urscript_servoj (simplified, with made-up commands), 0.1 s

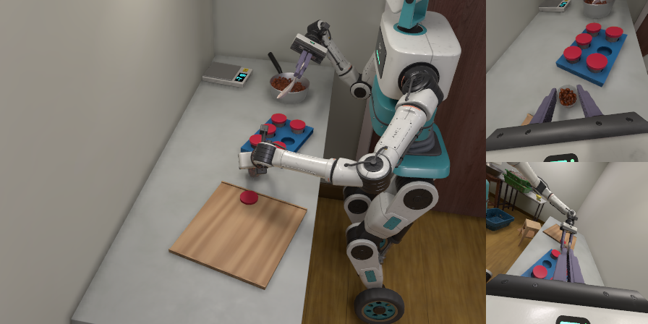R joints 13 8 13 126 -95 98 116, 401 -80 225, 23 94 -24, 91 -12 39, 3. L joints 52 59 -60 84 -67 62 -68, 525 237 49, 18 -69 -71, -97 -25 0, 51. Torso joints 360. Base. Camera 422 1508 1091, 9 -77 -63, -99 -12 1
right: servoj([0.2226, 0.1382, 0.2298, 2.1988, -1.6613, 1.7039, 2.0212])
right: rq_move(248)
left: servoj([0.9072, 1.0339, -1.0405, 1.4588, -1.1639, 1.0875, -1.1862])
left: rq_move(154)
set_torso([0.360])
set_base([0.000, 0.000, 0.0000])

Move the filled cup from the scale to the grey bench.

right: rq_move(255)
left: servoj([0.8921, 1.0246, -1.0444, 1.4460, -1.1680, 1.0733, -1.2010])
left: rq_move(158)
set_base([0.000, 0.000, 0.0002])
